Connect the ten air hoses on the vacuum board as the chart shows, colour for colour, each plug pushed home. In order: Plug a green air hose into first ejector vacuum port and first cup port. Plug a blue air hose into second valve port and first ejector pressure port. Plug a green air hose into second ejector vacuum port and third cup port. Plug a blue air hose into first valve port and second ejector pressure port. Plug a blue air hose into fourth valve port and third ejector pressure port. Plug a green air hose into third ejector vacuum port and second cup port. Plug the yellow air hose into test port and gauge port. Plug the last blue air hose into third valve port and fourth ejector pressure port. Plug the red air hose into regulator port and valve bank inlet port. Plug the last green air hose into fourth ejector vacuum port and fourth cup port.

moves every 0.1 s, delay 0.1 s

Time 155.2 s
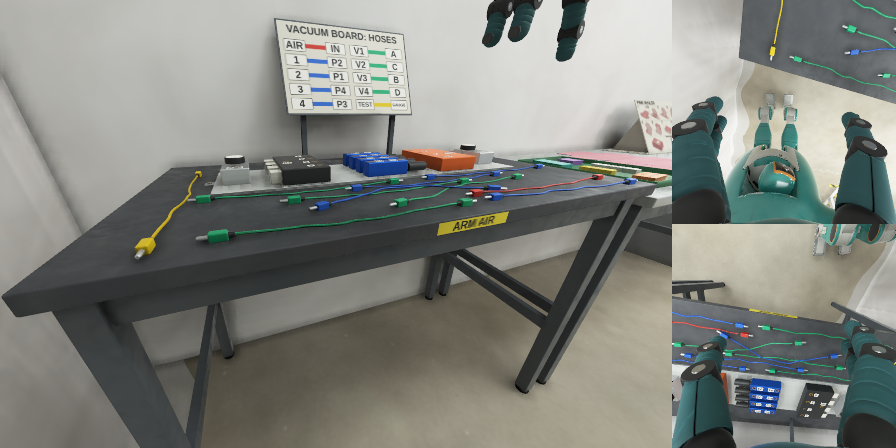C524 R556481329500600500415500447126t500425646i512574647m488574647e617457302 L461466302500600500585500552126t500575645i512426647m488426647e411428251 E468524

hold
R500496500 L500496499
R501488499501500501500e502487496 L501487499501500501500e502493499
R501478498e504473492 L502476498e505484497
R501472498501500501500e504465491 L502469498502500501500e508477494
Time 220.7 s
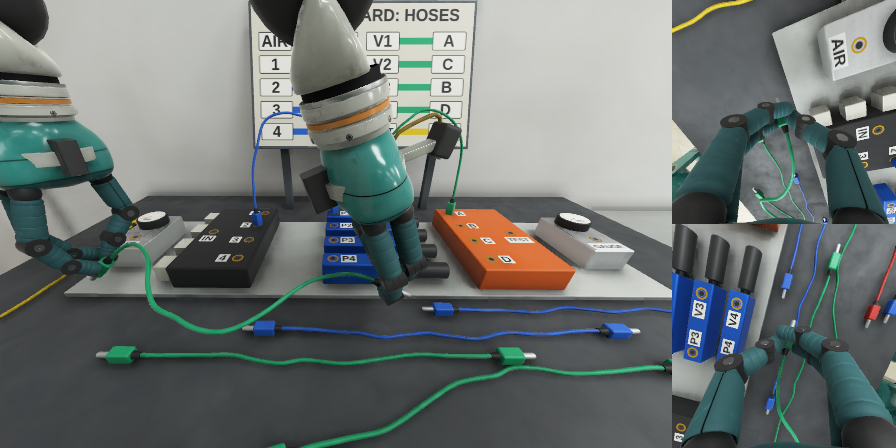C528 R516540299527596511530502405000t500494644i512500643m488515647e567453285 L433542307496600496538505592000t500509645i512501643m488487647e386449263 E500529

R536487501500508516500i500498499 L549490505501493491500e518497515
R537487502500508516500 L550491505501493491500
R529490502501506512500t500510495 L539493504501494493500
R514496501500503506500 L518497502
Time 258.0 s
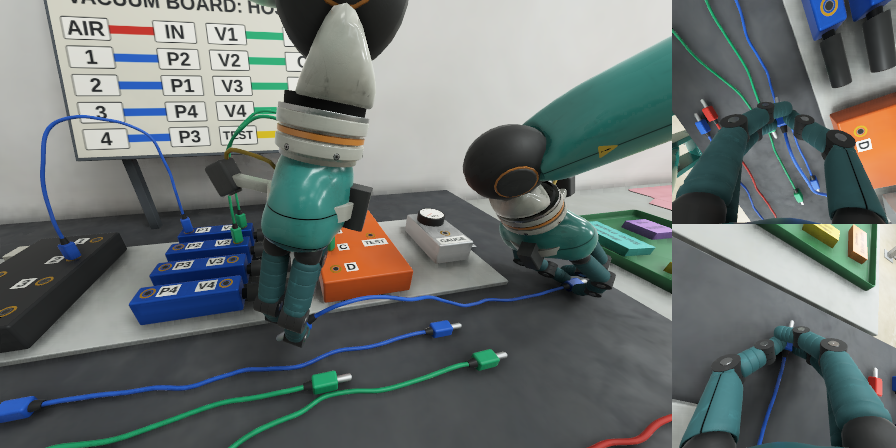C528 R583555315569572511549465420000t500494642i512498642m488514647e597470278 L491546288483598494526511596000t500508644i512501643m488486647e441445285 E500529

R493479498497500515500t500515492i500492496m500477489 L497499500500500499500
R485482494497502518500t500510496i500496499m500481492 L489498501500500497500
R475485490497503519500t500507497i500498499m500484493 L478495503501500495500
R464488485496504518500i500498499 L466491504501500493500
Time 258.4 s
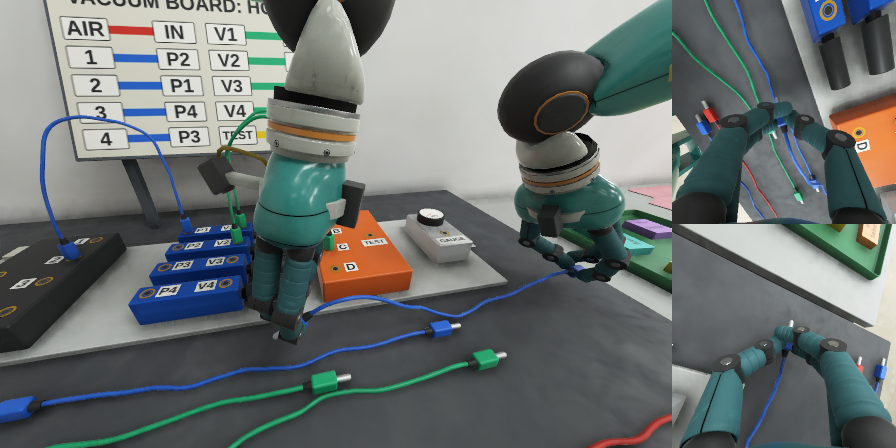C528 R579548313554584508554473420000t500493643i512498643m488514647e603464273 L489546289484599494526510596000t500508644i512501643m488486647e437444285 E500529

R456490481496506517500t500510496i500497499e500494500 L457489505501501491500
R452491480497507516500 L451489506502501490500
R452491481498506516500t500513493i500494497m500482492 L449488506502500490500
R452492481498506516500t500517491i500491495m500479491 L449487506501500490500e438495465
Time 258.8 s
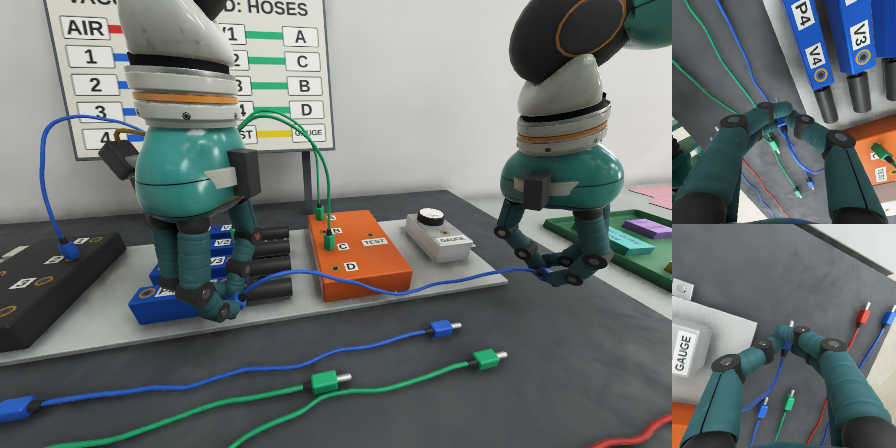C528 R561544306531595501553483417000t500492644i512499643m488514647e604461273 L472541291497600497527504596000t500508644i512501643m488486647e414440278 E500529

R452493482498507516500t500519489i500489494m500476489 L448488505501500490500
R451493482498507516500t500518491i500491495m500477490 L447488505502500490500
R451492482499506516500t500515492i500493496m500479491 L446489505502501490500
R464494487500504512500t500510496i500498499m500483494 L460492504501501493500
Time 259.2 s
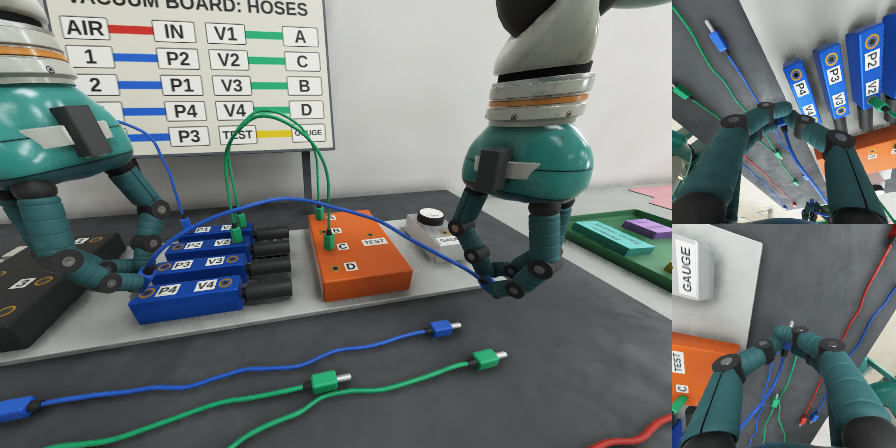C528 R536540297505600497547495412000t500493644i512497643m488514647e602463275 L447535294515599499527496596000t500508644i512501643m488486647e382440256 E500529

R484498494500502506500m500483493 L482496502500500497500
Rt500510495 Lt500490496i500504498m500520490
R502500501499500501500t500512495i500496498 Lt500492497i500503499m500519491
hold
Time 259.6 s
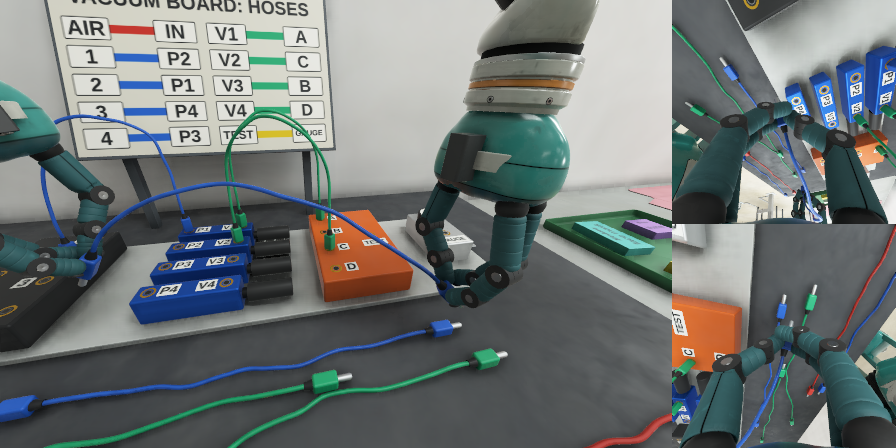C528 R529539295496600497545499411000t500492644i512498643m488514647e601464275 L440533295519598500527495596000t500508645i512501643m488487647e378441251 E500529

Lt500491496
Li500502498
R497500500500501501500 L497500501500500499500
R479498500500506505500 L478499502501500495500
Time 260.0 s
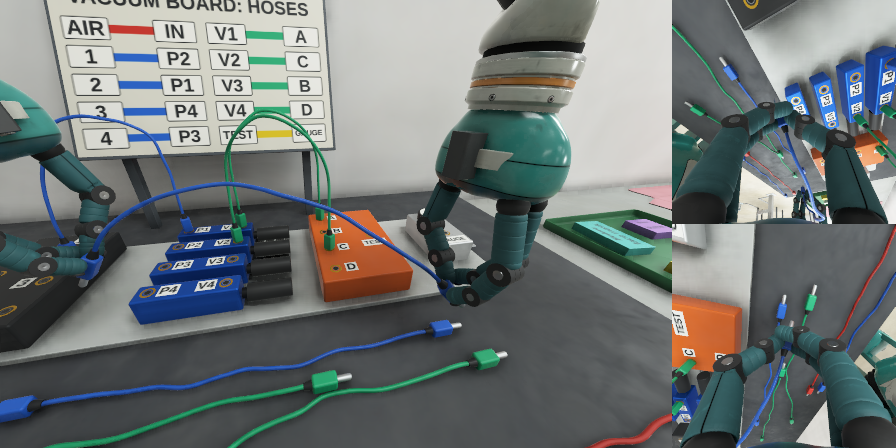C528 R529539295496600496545499411000t500492644i512498643m488514647e602464275 L440533295519598500528495596000t500509645i512501643m488487646e378441252 E500529

R459495499501511510500e484503509 L458498503502500492500
R449493499501513512500 L447498503502500490500
R448493499502513513500 L446498503502500489500
R449495499502513513500t500511494 L447498503502500489500
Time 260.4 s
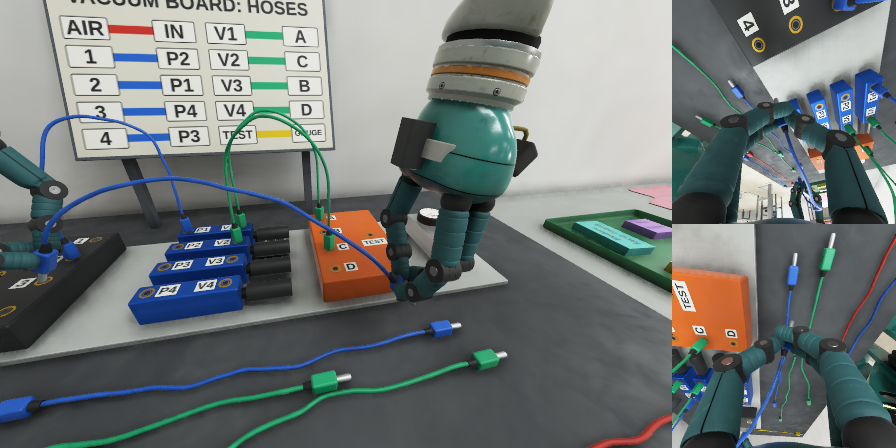C528 R515537295483599499533505406000t500492644i512498643m488514647e596466278 L426532296529596502527490596000t500509645i512501643m488487646e370444240 E500529

R449494499503513513500t500515492i500493496m500480491 L449498504502500490500
R449493500504514512500t500511494i500496498m500483492 L451498506502501490500
R450494502504514512500t500512494i500495498m500481492 L455498508502501490500
R452493510504514512500t500516492i500492496m500479490e471508508 L467497516501500491500e502504511
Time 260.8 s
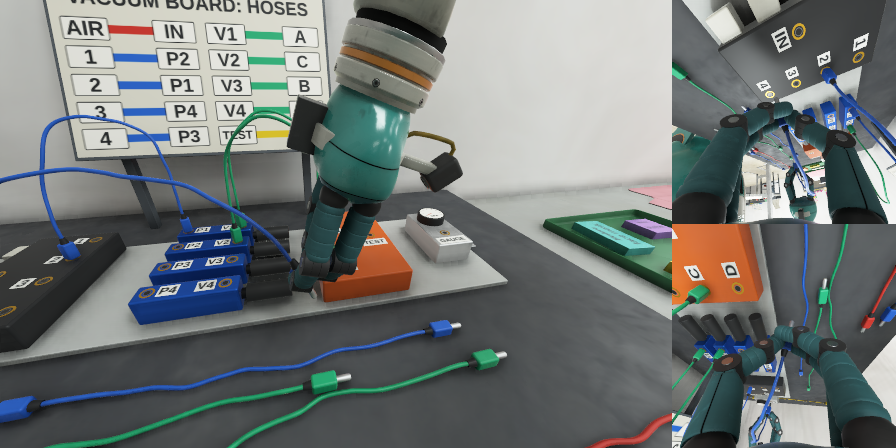C528 R489534295465593510509514401000t500493644i512498643m488514647e583471283 L401531299546589505524483595000t500509645i512501643m488487646e365448229 E500529

R454493518504515511500t500513494i500495497m500481492 L481497524500500492500
R456492525505516509500t500516492i500493496m500479490 L494497531500500493500t500488494i500503498
R458493528505516509500t500519489i500490494m500476488 L501498534500500493500t500490495i500502499m500517492
R459492530505515509500t500522487i500488493m500474487 L504497536500500493500
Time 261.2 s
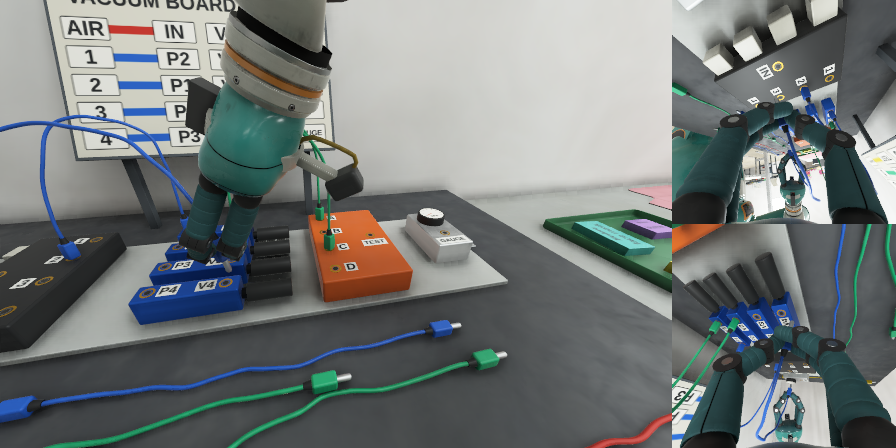C528 R471531302455586523488520403000t500493644i512498643m488514647e572474286 L394530308555583505522480595000t500509645i512501642m488487646e367450237 E500529

R460494531505515508500t500524485i500486492m500471485 L505498536499500493500
R460498531506514508500t500527482i500485490m500469483e462508499 L508502533499500493500
R463505530507512507500t500526483 L512508528500499492500
R472514525507508506500t500526483i500485491 L517516519501499492500
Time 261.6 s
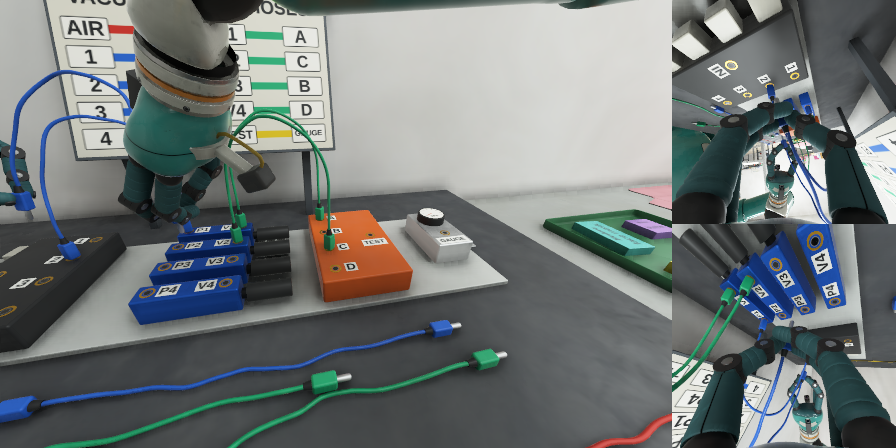C528 R453529315452578539465524410000t500494644i512496642m488514647e556478286 L397529323564577504520479596000t500509645i512501643m488488646e374458252 E500529

R481520519506504505500m500468483 L519520510502499493500
R491515511504501504500 L513513504
R498506504
R501501501501500500500t500524485i500488492m500470484 L501500500
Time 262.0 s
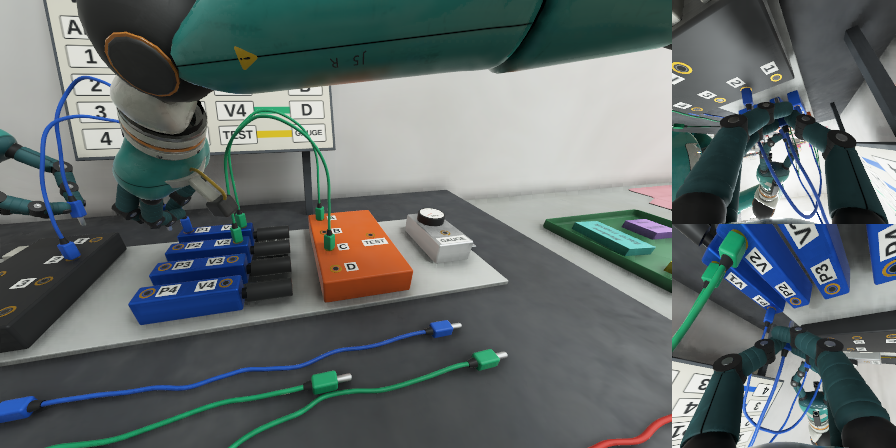C528 R444535324449571549456528414000t500494643i512495642m488514647e548485284 L404536329571570506517475596000t500509645i512501643m488488646e378465258 E500529

Rt500518490i500492495m500474487
Rt500513494i500496498m500478491
Rt500509496i500498499m500481492
R502505499 L498503500
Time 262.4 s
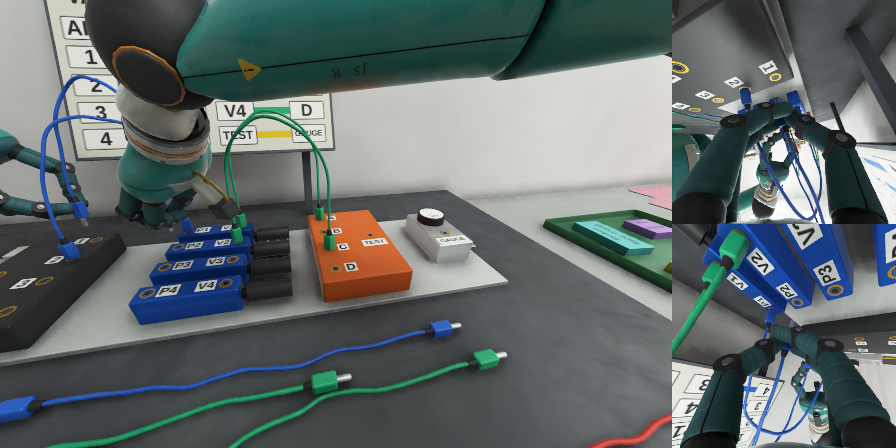C528 R444535324449571549456528415000t500493644i512496643m488514647e548485284 L404536329571570506516475596000t500509645i512501643m488488646e378465258 E500529

R503514498t500511495m500482492 L496508502
R503516498 L496511503
R501509500 L498511503
R500501500 L499508501
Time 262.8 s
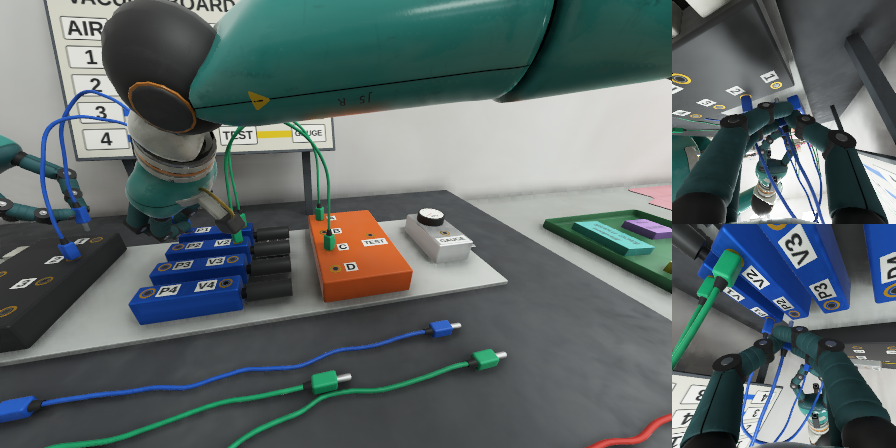C528 R445539324449571549456528415000t500492644i512497643m488514647e548488284 L403539329571570506516476596000t500509645i512501643m488488646e379468259 E500529

hold
hold
hold
hold
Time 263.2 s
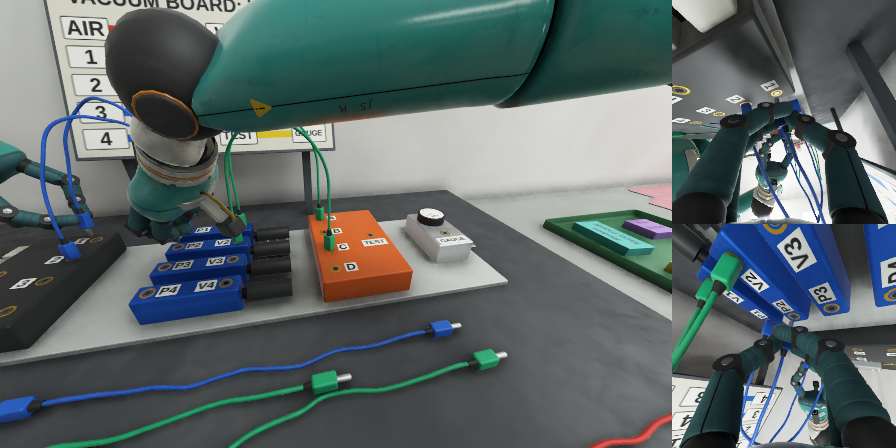C528 R445539324449571549456529415000t500492644i512497643m488514647e548488284 L403541330571570506516475596000t500509645i512501643m488488646e379470260 E500529

R500502500 L502502501
R499504500 L503503501
R499505500 L502503501
R500506500
